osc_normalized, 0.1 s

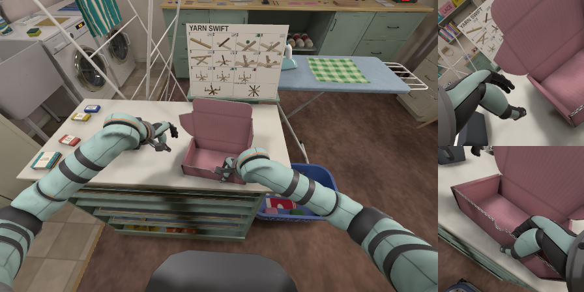R 404 14 12, -21 38 -90, 98 4 -21, 0, tips 14 28 104, 16 39 103, 4 37 99. L 486 191 92, 9 -18 -98, -98 16 -12, 45, tips 13 -10 105, 18 -67 106, 3 -68 105. Base. Camera 109 6 552, 62 4 -78, 6 -100 0

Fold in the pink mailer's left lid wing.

[0.000, 0.000, 0.000, 0.000, 0.000, 0.000, 1.00, 0.000, 0.000, 0.000, 0.000, 0.000, 0.000, 0.000, 0.000, 0.000, 0.040, 0.031, 0.007, -0.026, -0.091, -0.254, -0.11, 0.000, 0.000, 0.000, 0.000, 0.000, 0.000, 0.000, 0.000, 0.000, 0.000, 0.000, 0.000]
